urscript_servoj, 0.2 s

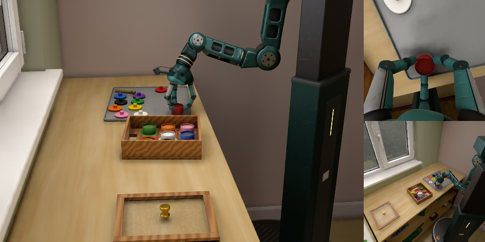R joints -38 -2 110 30 -76 129, 323 256 40, 9 5 -99, -3 -100 -5, 42, tips 0 -28 153, 26 15 153, -26 15 152. Torso joints 786. Base. Camera -879 1620 710, 61 -70 -37, -76 -65 0
servoj([-0.6678, -0.0431, 1.9279, 0.5181, -1.3268, 2.2559])
rq_move(183)
set_thumb([0.000, -0.028, 0.153])
set_index([0.026, 0.015, 0.153])
set_middle([-0.026, 0.015, 0.152])
set_torso([0.786])
set_base([0.000, 0.000, 0.0000])

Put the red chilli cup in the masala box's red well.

servoj([-0.6679, -0.0427, 1.9311, 0.5175, -1.3298, 2.2579])
rq_move(210)
set_thumb([0.000, -0.018, 0.149])
set_index([0.013, 0.008, 0.147])
set_middle([-0.012, 0.007, 0.147])
